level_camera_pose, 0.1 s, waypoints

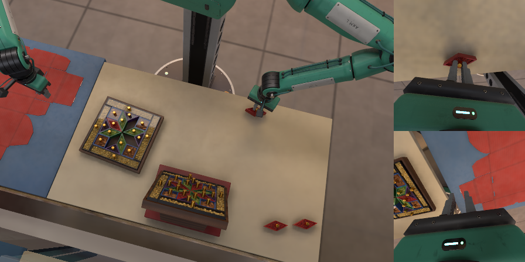R -514 987 487, 0 100 0, -91 0 42, 24. L 312 1094 490, 1 100 0, -85 1 53, 11. Base. Camera 1139, 5 94 33, 100 -5 0
R372747372500600500409500542024 L578774373501600500415501553011 B500500500

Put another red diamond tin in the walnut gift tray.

L576764372501600500416501554000
